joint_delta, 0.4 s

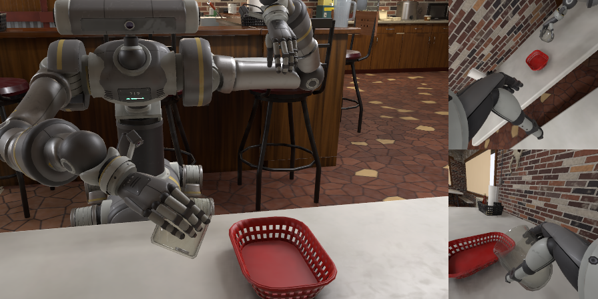R joints 122 13 -61 62 86 -40 12, 910 92 860, -2 64 -77, 85 42 33, 72, tips 12 -4 105, 17 85 105, 3 77 106, -11 78 103, -24 75 92. L joints 25 82 88 135 106 -111 40, 480 356 1036, 0 0 -100, -100 0 0, 81, tips 13 10 103, 18 -89 104, 3 -89 105, -11 -90 102, -24 -88 86. Torso joints 30. Camera 1521 44 1191, -93 16 -33, 17 99 0

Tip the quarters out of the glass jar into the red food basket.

R548413429432420542445484t502539498i500478503m501483497r500496500l500500500 L500499500500500500500500
